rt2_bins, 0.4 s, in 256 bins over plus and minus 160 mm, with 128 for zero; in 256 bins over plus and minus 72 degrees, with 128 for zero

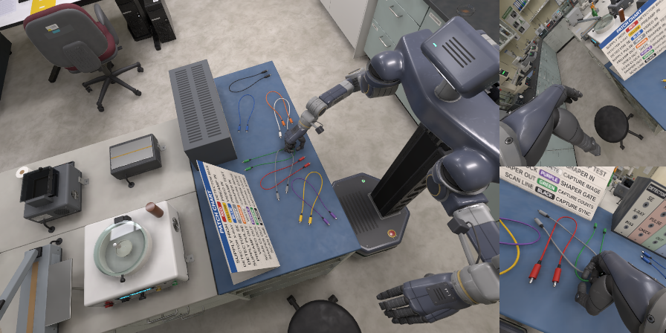R 397 -218 856, 1 26 -97, 100 -1 1, 0, tips 18 36 106, 18 59 108, 6 43 75, -10 40 66, -21 39 60. L 376 433 1260, 0 0 -100, -100 0 0, 96, tips 15 12 123, 21 -106 124, 4 -106 125, -13 -107 122, -28 -104 102. Base. Camera 646 393 1994, -2 -47 -88, -95 27 -12

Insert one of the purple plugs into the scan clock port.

0 119 128 128 128 128 128 255 128 128 128 128 127 127 128 128 128 128 128 128 128 128 128 128 128 128 128 128 128 0 128 128 128 128 128 128 128 128 128 128 128 128 128 128 128 128 128 128
